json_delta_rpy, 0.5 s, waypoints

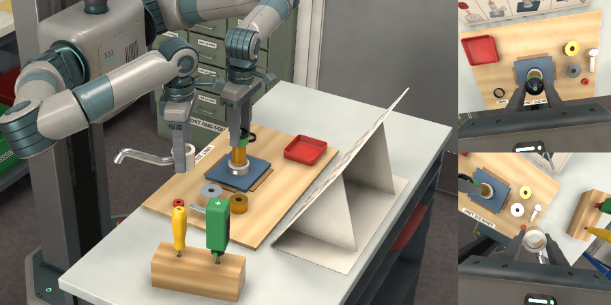R 536 -312 180, 2 1 -100, 39 -92 0, 53. L 554 -81 122, 0 0 -100, 1 -100 0, 43. Camera 1344 -1508 1150, -42 72 -55, 86 51 1

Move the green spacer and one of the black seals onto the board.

{"right": {"position": {"x": -0.1, "y": -0.1, "z": 0.7}, "rotation": {"roll": -0.3, "pitch": 0.2, "yaw": 0.0}, "grip": 0.34}, "left": {"position": {"x": 2.3, "y": 56.4, "z": 53.7}, "rotation": {"roll": 0.1, "pitch": 0.0, "yaw": 0.0}, "grip": 0.26}}
